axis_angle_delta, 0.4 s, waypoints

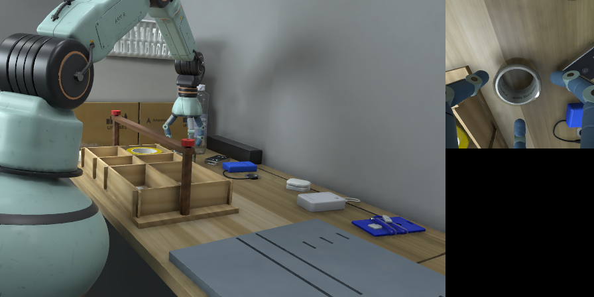R 556 176 68, 0 0 -100, 38 -92 0, 92, tips 0 -54 147, 46 27 146, -47 27 146. Base. Camera -459 -660 325, 81 55 -20, 57 -82 6

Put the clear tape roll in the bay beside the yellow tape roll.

position: -0.3 0.3 -3.1; gripper: 9.2; thumb: 0.0 0.0 0.0; index: 0.0 0.0 0.0; middle: 0.0 0.0 0.0
base: 0.0 0.0 0.0
